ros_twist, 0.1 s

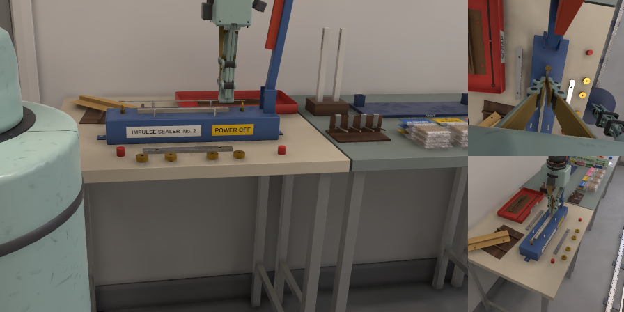R 652 -429 106, 0 0 -100, -100 0 0, 4. Base. Camera -530 -194 408, 91 -20 -36, -20 -98 4

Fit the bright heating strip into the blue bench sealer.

twist: {linear: {x: 0.004, y: -0.003, z: -0.036}, angular: {x: 0.00, y: 0.00, z: 0.00}}
gripper: {position: 0.000}
cmd_vel: {linear: {x: 0.000, y: 0.000}, angular: {z: 0.00}}
